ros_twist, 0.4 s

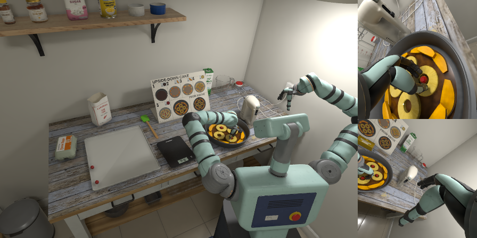R 470 -199 342, 0 0 -100, 100 0 0, 81, tips 13 -10 103, 18 89 104, 3 90 105. L 558 0 29, -10 8 -99, -77 63 12, 26, tips 12 -20 105, 20 -59 106, 5 -58 105. Base. Camera -413 461 964, 78 -9 -62, -9 -100 4

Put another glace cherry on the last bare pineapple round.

right_twist: {linear: {x: 0.000, y: 0.000, z: 0.000}, angular: {x: 0.00, y: 0.00, z: 0.00}}
right_gripper: {position: 0.081}
right_thumb: {thumb_x: 0.000, thumb_y: 0.000, thumb_z: 0.000}
right_index: {index_x: 0.000, index_y: 0.000, index_z: 0.000}
right_middle: {middle_x: 0.000, middle_y: 0.000, middle_z: 0.000}
left_twist: {linear: {x: -0.008, y: 0.022, z: 0.093}, angular: {x: 0.00, y: 0.00, z: 0.04}}
left_gripper: {position: 0.027}
left_thumb: {thumb_x: 0.000, thumb_y: 0.000, thumb_z: 0.000}
left_index: {index_x: 0.000, index_y: 0.000, index_z: 0.000}
left_middle: {middle_x: 0.000, middle_y: 0.000, middle_z: 0.000}
cmd_vel: {linear: {x: 0.000, y: 0.000}, angular: {z: 0.000}}
